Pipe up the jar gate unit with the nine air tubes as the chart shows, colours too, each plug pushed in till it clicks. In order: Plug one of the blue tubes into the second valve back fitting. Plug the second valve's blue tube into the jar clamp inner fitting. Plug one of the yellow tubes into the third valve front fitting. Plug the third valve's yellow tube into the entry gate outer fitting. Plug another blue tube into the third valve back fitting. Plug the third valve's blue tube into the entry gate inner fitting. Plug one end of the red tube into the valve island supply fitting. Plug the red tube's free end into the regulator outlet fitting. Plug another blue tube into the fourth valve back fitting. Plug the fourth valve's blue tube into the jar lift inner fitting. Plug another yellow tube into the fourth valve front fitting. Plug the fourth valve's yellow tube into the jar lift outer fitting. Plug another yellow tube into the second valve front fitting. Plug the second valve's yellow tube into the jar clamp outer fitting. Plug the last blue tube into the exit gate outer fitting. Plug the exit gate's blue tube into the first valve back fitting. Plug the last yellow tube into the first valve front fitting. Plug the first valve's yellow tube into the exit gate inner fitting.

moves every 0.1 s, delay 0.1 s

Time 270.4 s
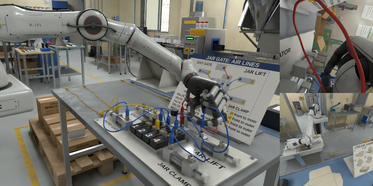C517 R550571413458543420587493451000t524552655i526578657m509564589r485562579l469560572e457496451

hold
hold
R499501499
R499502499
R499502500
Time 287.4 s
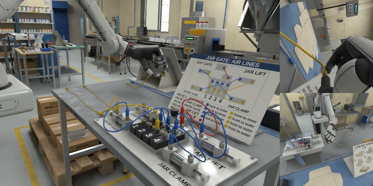C517 R529553516560568458577466555000t524552654i527579657m509564589r486559580l469559572e417440471

R494489451518503502500t504523487i504478486
R496493451518504503500i504478486
R499496452518504504500
R500498454518505505500
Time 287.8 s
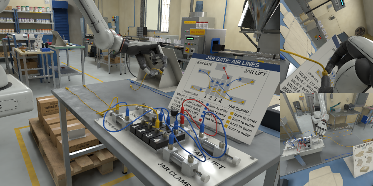C517 R525548497558579478578454542000t524552654i526579657m509564589r485561579l469559572e413428455

R500499456518506505500
R499499458517506505500
R499499459516506505500
R500499458516507506500
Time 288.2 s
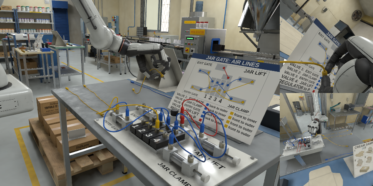C517 R524548479551586497584451522000t524552654i527579657m509564589r485561579l469559572e411423443

R500500458516508506500
R499500459516508506500t503521489i503480488
R499499459516509505500
R499500458515509506500t503517492i502484491m500500499r500501499l500500499
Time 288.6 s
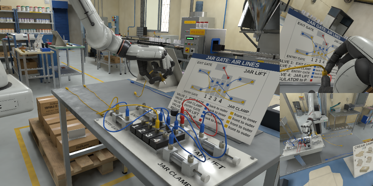C517 R523548462544588514589455501000t524552654i527579657m509564589r485561579l469559572e409421434

R499500457515510506500t503516492
R499500456514510506500t503512495i501488494l500501499
R499501455514511506500t503511495i502489495
R499503454513511506500t503513494i502488494l501500501
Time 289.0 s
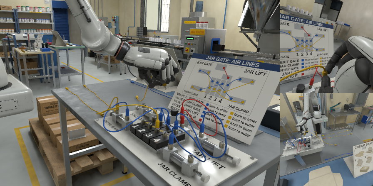C517 R522548445540587529591465478000t524552655i526579657m509564588r486561578l468560571e408420426

R499508453513512507500t502512494i502489494
R499514454512512508500t502513494r500500501
R500524457511511509500t503515492i503487492m500500501
R500532462511511510500t503518491i503484491
